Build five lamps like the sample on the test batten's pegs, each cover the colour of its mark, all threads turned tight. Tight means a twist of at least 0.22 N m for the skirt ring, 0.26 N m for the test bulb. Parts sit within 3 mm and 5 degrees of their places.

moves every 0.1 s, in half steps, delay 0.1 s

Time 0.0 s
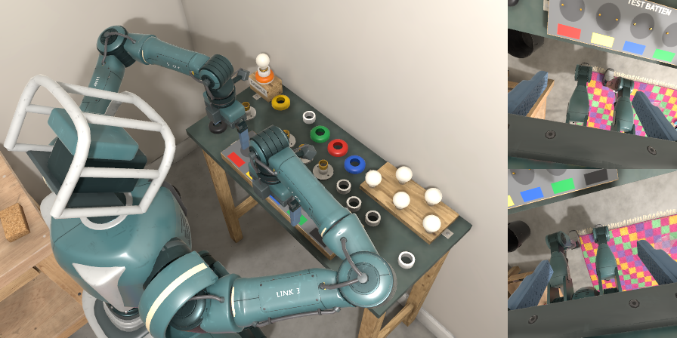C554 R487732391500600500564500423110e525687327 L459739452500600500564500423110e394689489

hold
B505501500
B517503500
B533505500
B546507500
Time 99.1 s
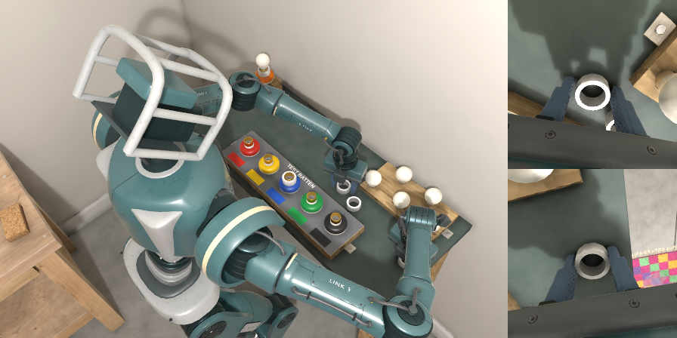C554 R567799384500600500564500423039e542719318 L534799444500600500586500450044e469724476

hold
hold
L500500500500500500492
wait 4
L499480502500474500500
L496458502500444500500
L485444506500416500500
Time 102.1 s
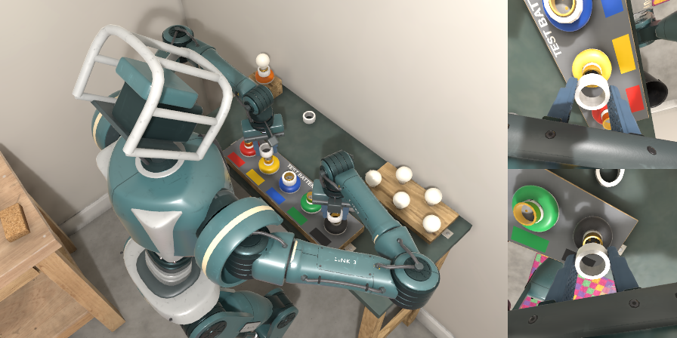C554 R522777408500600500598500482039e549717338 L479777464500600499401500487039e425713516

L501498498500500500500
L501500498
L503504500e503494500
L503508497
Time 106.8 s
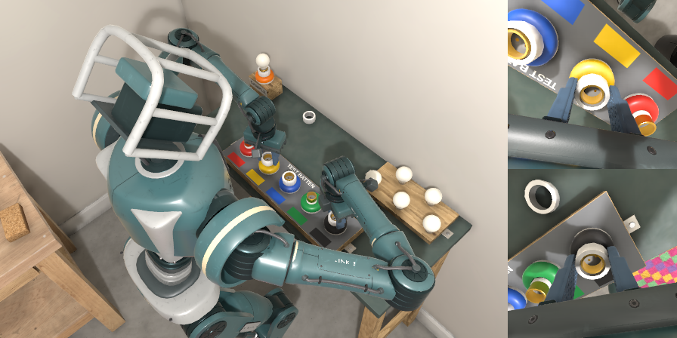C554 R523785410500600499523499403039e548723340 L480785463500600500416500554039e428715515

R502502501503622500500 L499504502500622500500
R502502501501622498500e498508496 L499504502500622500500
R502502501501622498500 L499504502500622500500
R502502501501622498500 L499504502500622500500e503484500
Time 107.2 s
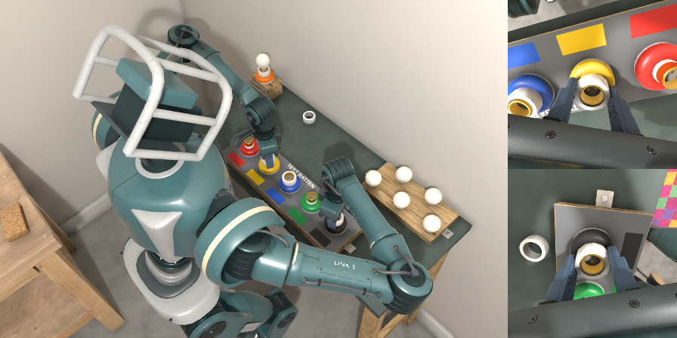C554 R523785410500600499431499428039e548727339 L480785463500600500499500600039e429711515

R502502501501622498500 L500504503500622500500
R502502501501620498500 L502504501500620500500
R502502501501620498500 L502504501500620500500
R502502501501620498500 L502502501501622498500
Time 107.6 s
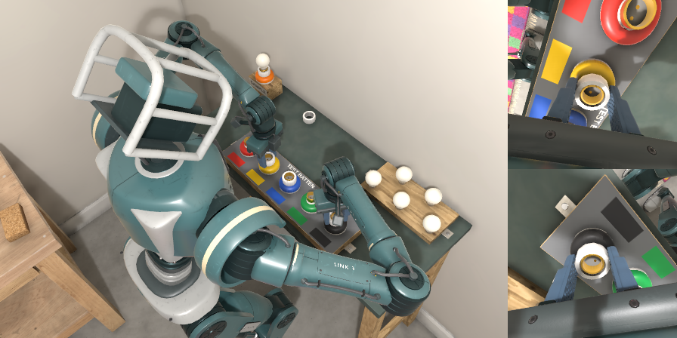C554 R523785410499600499400499497039e547729338 L480785463500600500569501572039e429709515

R502502501501622498500e497510497 L502502501501622498500e504484498
R502502501500622497500 L502502501500622500500
R503502503500620497500 L502504501500622500500
R503502503500620497500 L502502501501622498500
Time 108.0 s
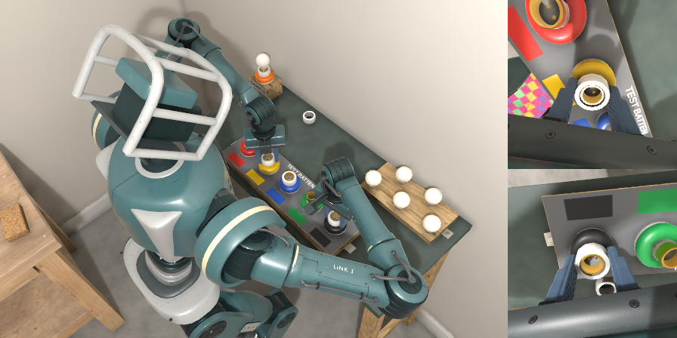C554 R523785410499600500443500582039e546732338 L480785463500600499598500481039e430706514

R503502503501622498500 L502502501501620498500e505486497
R502502501501614498500 L502502501500620500500
R502502501500576497500 L502502501502620501500
R502502501498536499500 L502502501501614498500
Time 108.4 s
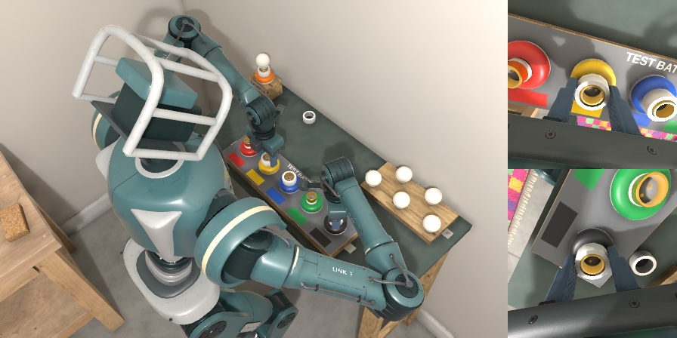C554 R523785410499600500521500598039e545735338 L480785463500600499548500412039e431703514

R503502500500512500500 L502502501501578498500
R503502500501502498511 L502502501500536500511
hold
L502502501500502500500
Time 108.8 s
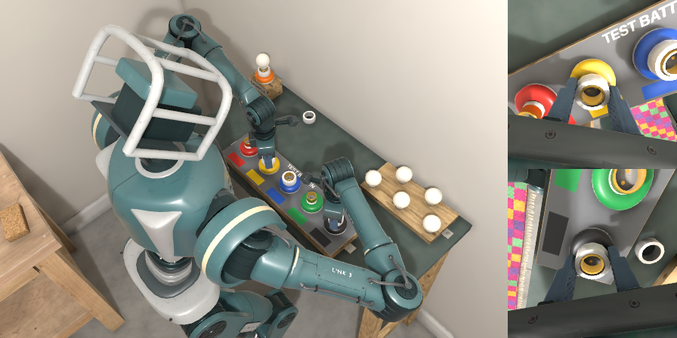C554 R523785410500600500530500595049e544736338 L480785463500600500502500400044e431703514

hold
R500500500500496500500 L498500499501494498500
R500500500499468502500 L500498500500466500500
R500498500499434502500 L500496500500434500500e500498500
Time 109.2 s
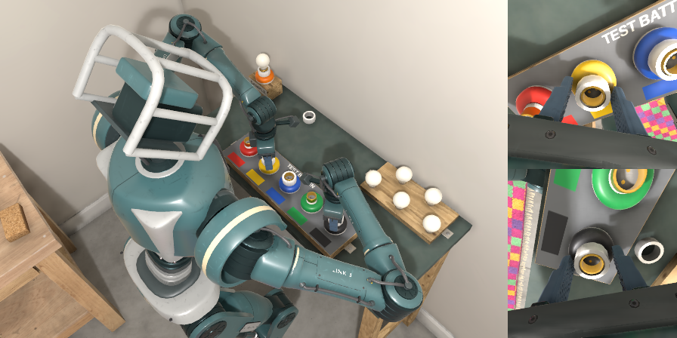C554 R523785410500600500529500596050e544736338 L480785463500600500503500400050e431703514

R500498500500406500500 L500498500500406500500
R500498500500388500500 L500500500500390500500
R501500498500382500500 L499500502500382500500
R501500498500380500500e506480502 L499498502498380499500e497506503
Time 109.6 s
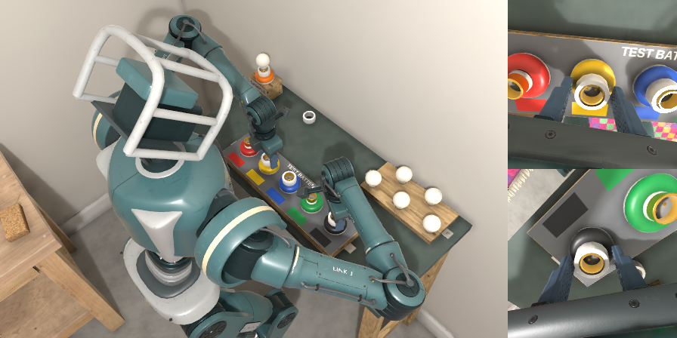C554 R523785410500600500467500594050e545734338 L480785463500600500561500421050e431704514

R500500500500380500500 L498500499498378499500
R500500500500380500500 L500500500500378500500
R500500500500380500500 L500500500500380500500
R500500500497378500500 L500500500500380500500e497510503
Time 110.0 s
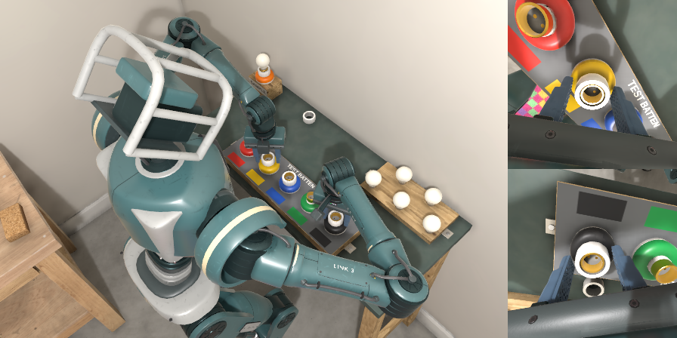C554 R523785410500600500406500535050e546730338 L480785463500600500600500497050e430706514

R502500501499378502500 L498500499498380499500
R502500501500380500500 L500500500500378500500e499506502
R500500500500380500500e506484499 L500500500500378500500
R500500500500380500500 L500500500500380500500
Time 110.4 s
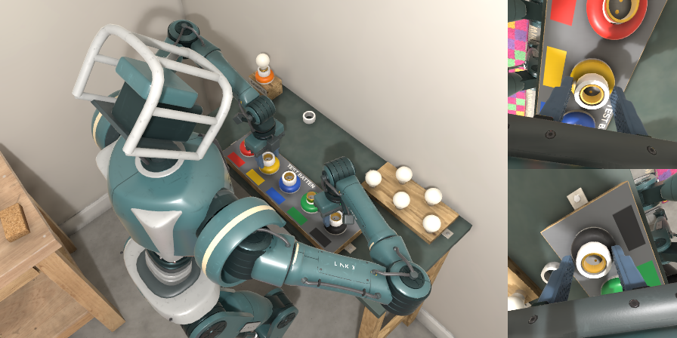C554 R524785410500600500414500450050e547727339 L480785463500600500566500575050e429708515

R500500500499380502500 L500500500498380499500
R500502500499378502500 L500502500500380500500
R500500500500380500500 L500500500500380500500
R500500500500380500500 L501500498500378500500e496512502
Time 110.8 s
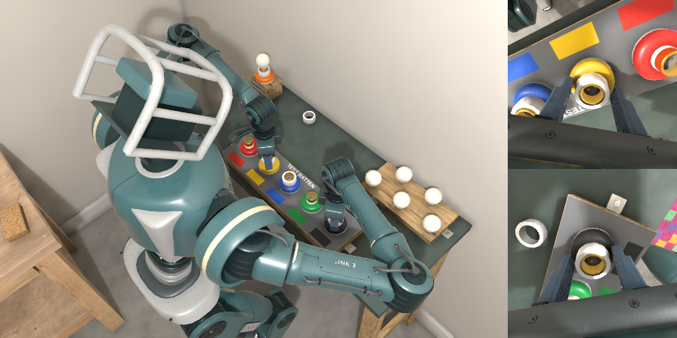C554 R523785410500600500495500400050e548724339 L480785463500600500473500596050e428712515

R500500500500380500500 L500498500500378500500
R502500501500378500500 L500500500500380500500e496510502
R500500500498378499500 L500500500500380500500
R500498500498388499484 L500500500500388500484
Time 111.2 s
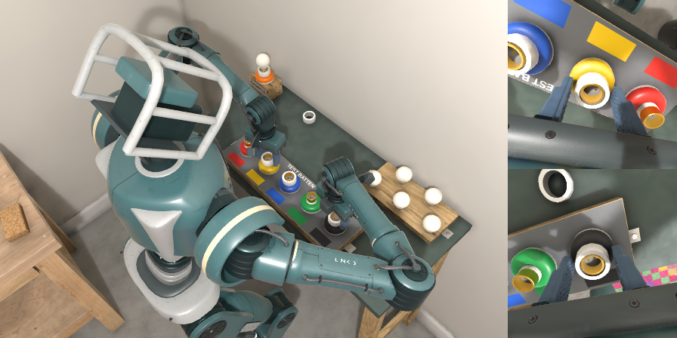C554 R524785410500600500574500433050e549722339 L480785463500600500408500540050e428714515

R498500499499430502500 L500500500500428500500e500504500
R498502499499474502500e502494501 L500500500500472500500
R500500500500496500500
hold
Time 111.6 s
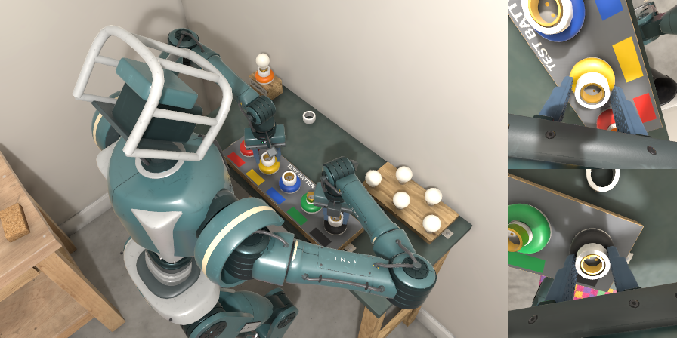C554 R523785410500600500595500470039e549721340 L480785463500600500400500498048e428715515

R500500500500500500492
hold
hold
L500500500500500500492
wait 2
R500500500500542500500 L500502500500542500500
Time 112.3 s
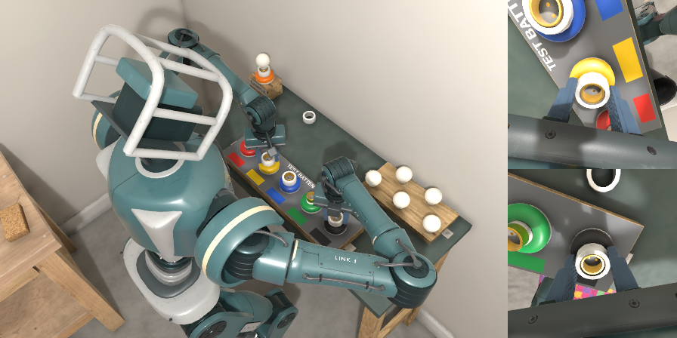C554 R523785410500600500595500470039e549721340 L480785463500600500400500498039e428715515

R500502500500586500500 L500502500500586500500
R500502500500610500500 L500502500500610500500
R500502500500616500500 L500502500500616500500
R500502500500620500500e498506499 L500502500500620500500e506484499
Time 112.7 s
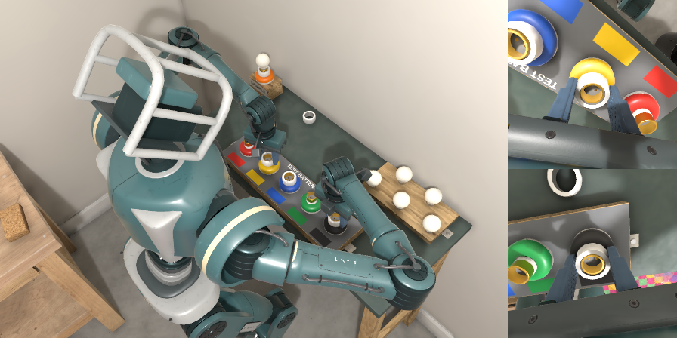C554 R523785410500600500560500420039e549722340 L480785463500600500417500556039e428714515

R500502500501620498500 L500502500500622500500
R500502500501620498500 L500502500500620500500
R500502500501622498500 L500502500500620500500
R500502503503622500500 L500502500500622500500e507482498
